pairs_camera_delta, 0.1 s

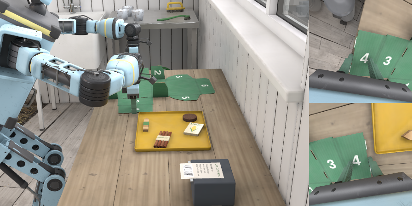R -85 20 1612, 2 87 49, 6 49 -87, 46. L -107 -186 2076, 3 96 29, 5 29 -96, 45. Base. Camera 669, -3 -92 -40

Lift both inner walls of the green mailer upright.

R: position x=-1 y=-2 z=+7 rotation rx=+0.7 ry=-0.2 rz=+0.0 grip=-1 | L: position x=+0 y=+2 z=-2 rotation rx=-0.1 ry=+0.0 rz=+0.0 grip=-1 | base forward=+0 left=+0 turn_left=+0.0
